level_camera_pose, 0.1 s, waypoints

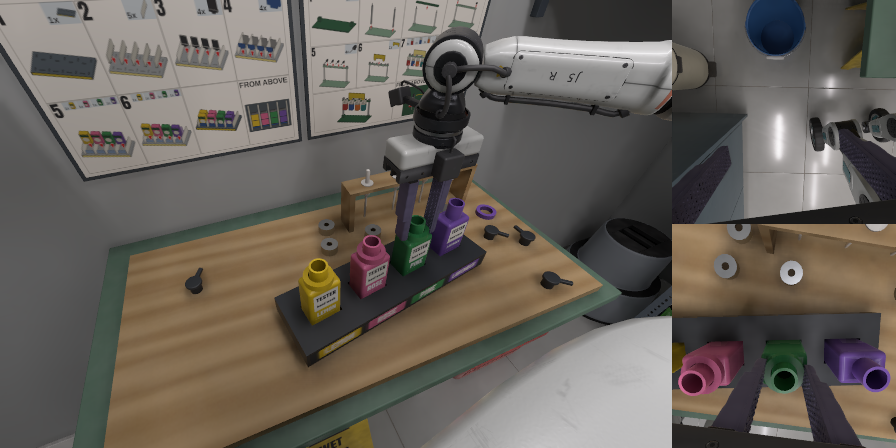R 136 357 391, 0 100 0, 93 0 37, 43. L -400 408 -122, 0 100 0, 85 0 53, 128. Base. Head -32 42. Camera 507, 0 67 75, 100 0 0
R534589348500600500593500537043 L400602219500600500585500553128 B500500500 E500500

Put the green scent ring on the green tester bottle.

R534589348500600500593500537030 L400602220 E501499
